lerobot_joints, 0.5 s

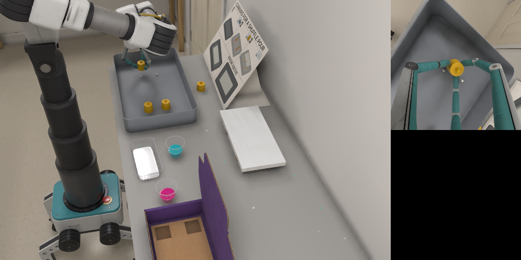R joints 62 -5 -104 85 -128 60 -88, 315 292 56, 12 32 -94, 98 12 17, 30, tips 0 -22 198, 17 10 199, -19 11 199. Torso joints 526. Base. Camera 261 -1229 1044, 14 73 -67, 98 -19 0
{"j1.pos": 62.1, "j2.pos": -5.1, "j3.pos": -103.8, "j4.pos": 85.1, "j5.pos": -128.1, "j6.pos": 60.3, "j7.pos": -88.2, "grip.pos": 17, "thumb_x.pos": 0.0, "thumb_y.pos": -22.0, "thumb_z.pos": 198.4, "index_x.pos": 16.8, "index_y.pos": 10.5, "index_z.pos": 199.1, "middle_x.pos": -19.2, "middle_y.pos": 11.2, "middle_z.pos": 199.1, "t1.pos": 525.7, "forward.pos": 0.0, "left.pos": 0.0, "turn_left.pos": 0.0}

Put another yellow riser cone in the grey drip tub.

{"j1.pos": 61.7, "j2.pos": -3.7, "j3.pos": -106.0, "j4.pos": 87.0, "j5.pos": -129.4, "j6.pos": 61.7, "j7.pos": -86.7, "grip.pos": 9, "thumb_x.pos": 0.0, "thumb_y.pos": -12.9, "thumb_z.pos": 196.2, "index_x.pos": 1.9, "index_y.pos": 4.3, "index_z.pos": 194.1, "middle_x.pos": -2.2, "middle_y.pos": 2.1, "middle_z.pos": 193.1, "t1.pos": 525.7, "forward.pos": 0.0, "left.pos": 0.2, "turn_left.pos": 0.0}
